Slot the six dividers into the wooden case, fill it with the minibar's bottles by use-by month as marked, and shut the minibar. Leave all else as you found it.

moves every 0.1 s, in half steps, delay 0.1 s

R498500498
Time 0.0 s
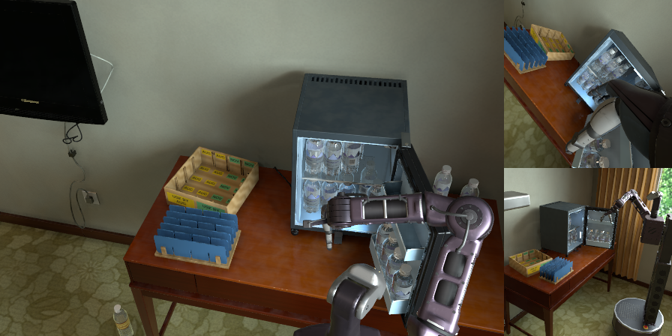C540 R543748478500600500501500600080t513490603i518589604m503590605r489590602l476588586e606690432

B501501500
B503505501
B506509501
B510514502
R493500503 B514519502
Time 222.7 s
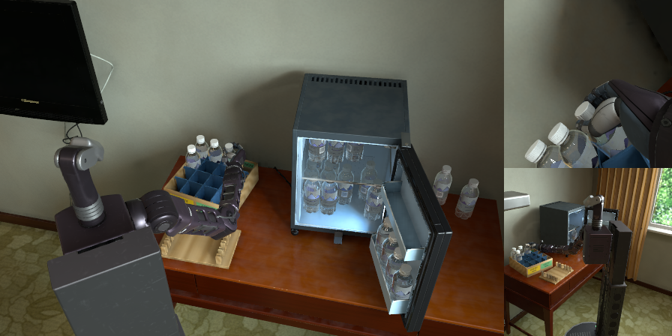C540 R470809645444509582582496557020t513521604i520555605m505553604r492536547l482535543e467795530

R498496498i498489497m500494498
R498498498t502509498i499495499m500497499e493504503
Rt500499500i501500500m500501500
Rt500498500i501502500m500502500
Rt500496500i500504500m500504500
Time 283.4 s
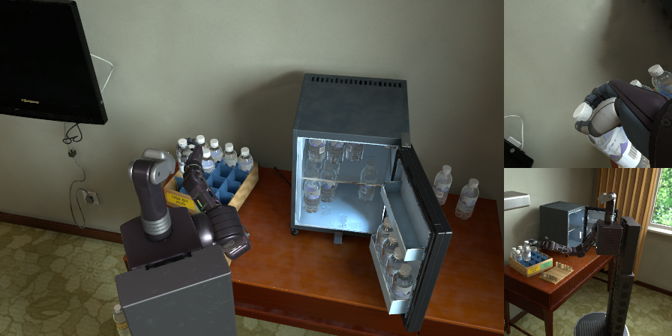C540 R429784622430501572571496570023t513519605i519556605m505554605r491536547l482535543e476803519

R485500528e484482524
R491498515500500498500
hold
R498496498
hold
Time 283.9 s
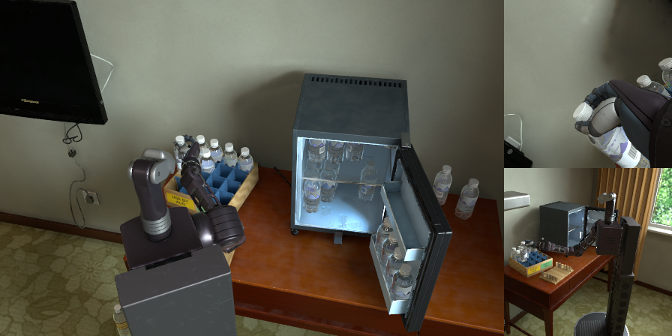C540 R428785626430501571571496570023t513519605i519557605m505554605r491536547l482535543e474801522

hold
hold
hold
R501494496
hold
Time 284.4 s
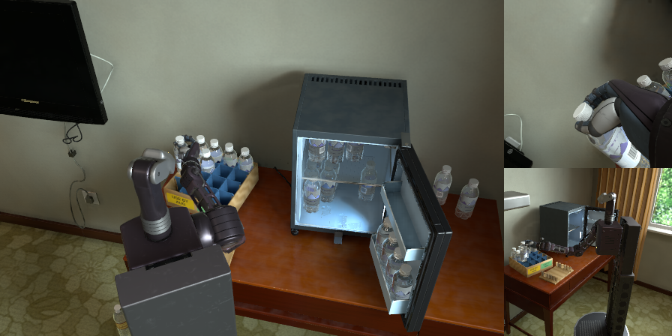C540 R428784626430501571571496570023t513519605i519557605m505554605r491536547l482535543e474801522

hold
hold
hold
hold
hold
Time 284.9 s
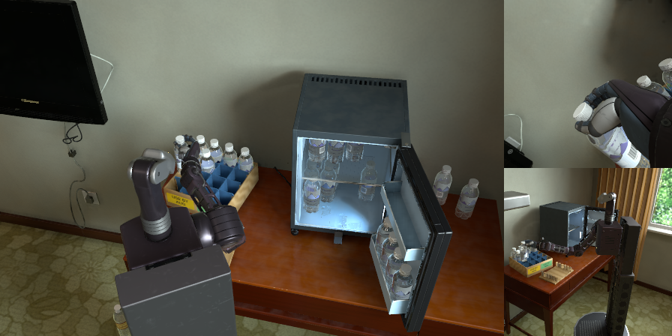C540 R428784626430501571571496570023t513519605i519557605m505554605r491536547l482535543e474801522

hold
hold
R498498498
R496500501
R493502503
